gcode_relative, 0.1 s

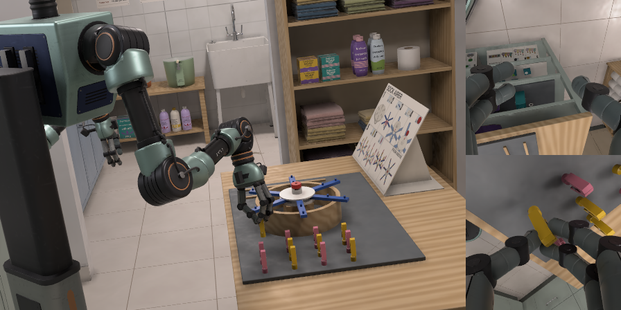R 306 -390 113, -13 -30 -95, 12 -95 29, 1, tips 0 -10 144, 12 12 146, -12 3 145. L 417 278 175, 25 0 -97, 79 58 20, 54, tips 0 36 145, 12 -35 147, -12 -35 146. Base. Camera -915 -1379 789, 72 62 -30, 62 -78 -12

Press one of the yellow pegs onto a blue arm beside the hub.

T1 G91 G1 X25.4 Y8.2 Z10.1 A-0.2 B-2.3 C-0.3 S0.0
T1 M100 (thumb) 0.0 11.0 -5.2
T1 M100 (index) 0.0 -10.6 -3.1
T1 M100 (middle) 0.0 -6.4 -3.6
T2 G91 G1 X0.0 Y0.0 Z0.0 A0.0 B0.0 C0.0 S54.8
